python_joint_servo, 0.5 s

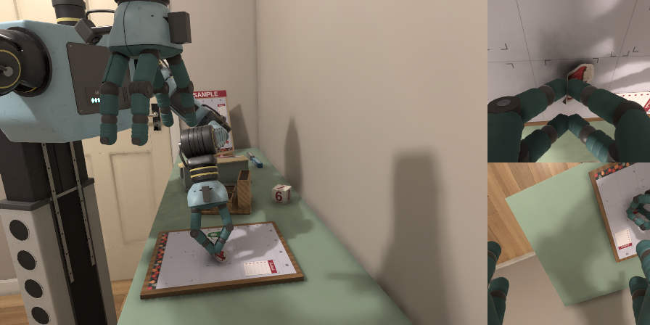R joints -19 125 30 116 123 -82 -51, 400 -283 322, 0 0 -100, 0 100 0, 112, tips 19 -66 131, 19 66 131, -19 66 131, -19 -66 131. L joints 46 12 -77 99 -141 77 100, 396 -98 45, 21 -32 -93, 93 36 9, 0, tips 18 4 131, 19 -7 131, -19 -6 131, -19 5 131. Torso joints 729. Base. Camera 597 -616 367, -24 94 -26, 97 24 -3
right.servo_j([-0.325, 2.175, 0.532, 2.029, 2.142, -1.439, -0.891])
right.gripper.move(0.112)
right.move_thumb(0.019, -0.066, 0.131)
right.move_index(0.019, 0.066, 0.131)
right.move_middle(-0.019, 0.066, 0.131)
right.move_ring(-0.019, -0.066, 0.131)
left.servo_j([0.798, 0.214, -1.347, 1.734, -2.466, 1.336, 1.748])
left.gripper.move(0.000)
left.move_thumb(0.018, 0.004, 0.131)
left.move_index(0.019, -0.007, 0.131)
left.move_middle(-0.019, -0.006, 0.131)
left.move_ring(-0.019, 0.005, 0.131)
torso.move(0.729)
base.move(0.000, 0.000, 0.000)

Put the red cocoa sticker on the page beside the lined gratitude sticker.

left.servo_j([0.795, 0.223, -1.333, 1.722, -2.426, 1.321, 1.719])
left.move_thumb(0.018, -0.004, 0.127)
left.move_index(0.019, 0.010, 0.122)
left.move_middle(-0.019, 0.009, 0.123)
left.move_ring(-0.019, -0.009, 0.123)
